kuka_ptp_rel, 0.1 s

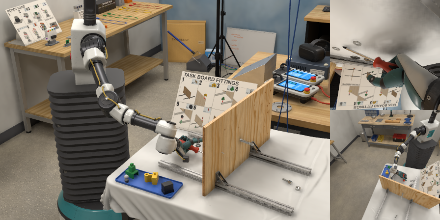R joints 20 58 51 121 -83 110, 471 -516 815, 77 62 15, -14 39 -91, 0, tips 53 18 120, 19 36 111, 6 28 81, -8 24 78, -19 27 76. Torso joints 275. Base. Camera 180 -2319 1853, 8 90 -44, 99 -11 -3

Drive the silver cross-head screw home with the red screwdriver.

GRIP(0.5)
SET_index({index_x -1.3, index_y -1.7, index_z -1.7})
SET_middle({middle_x 0.0, middle_y 0.4, middle_z -1.2})
SET_ring({ring_x 0.3, ring_y 0.7, ring_z -1.3})
SET_little({little_x 0.0, little_y 0.3, little_z -1.2})
